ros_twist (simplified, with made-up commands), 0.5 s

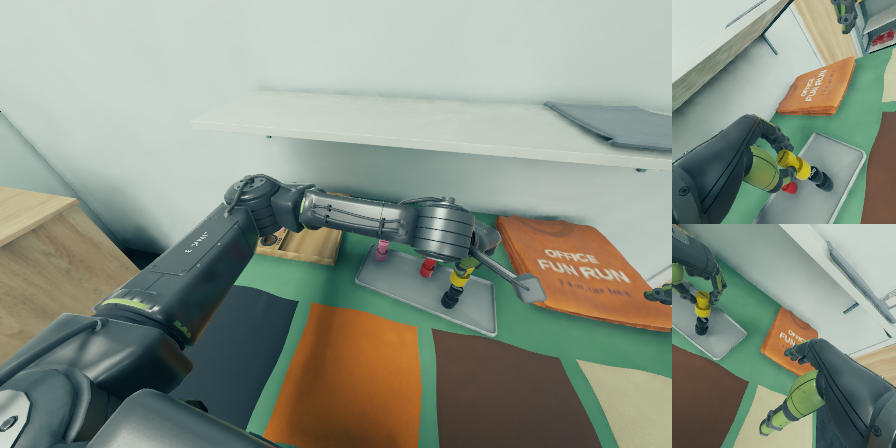R 343 -359 223, 0 0 -100, 100 0 0, 96, tips 15 -12 123, 21 106 124, 4 106 125, -13 107 122, -28 104 102. L 447 -141 149, 20 -15 -97, -78 58 -25, 20, tips 15 -27 124, 24 -60 126, 7 -63 125, -10 -43 56, -22 -42 51. Base. Head 18 42. Camera 101 24 510, 71 23 -67, 31 -95 0

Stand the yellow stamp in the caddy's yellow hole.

right_twist: {linear: {x: 0.000, y: 0.000, z: 0.000}, angular: {x: 0.00, y: 0.00, z: 0.00}}
right_gripper: {position: 0.096}
right_thumb: {thumb_x: 0.000, thumb_y: 0.000, thumb_z: 0.000}
right_index: {index_x: 0.000, index_y: 0.000, index_z: 0.000}
right_middle: {middle_x: 0.000, middle_y: 0.000, middle_z: 0.000}
right_ring: {ring_x: 0.000, ring_y: 0.000, ring_z: 0.000}
right_little: {little_x: 0.000, little_y: 0.000, little_z: 0.000}
left_twist: {linear: {x: 0.029, y: 0.172, z: 0.000}, angular: {x: 0.00, y: 0.00, z: 0.27}}
left_gripper: {position: 0.005}
left_thumb: {thumb_x: 0.000, thumb_y: 0.000, thumb_z: 0.000}
left_index: {index_x: 0.000, index_y: 0.000, index_z: 0.000}
left_middle: {middle_x: 0.000, middle_y: 0.000, middle_z: 0.000}
left_ring: {ring_x: 0.000, ring_y: 0.000, ring_z: 0.000}
left_little: {little_x: 0.000, little_y: 0.000, little_z: 0.000}
cmd_vel: {linear: {x: 0.000, y: 0.000}, angular: {z: 0.000}}
head: {pan: 0.00, tilt: 0.00}
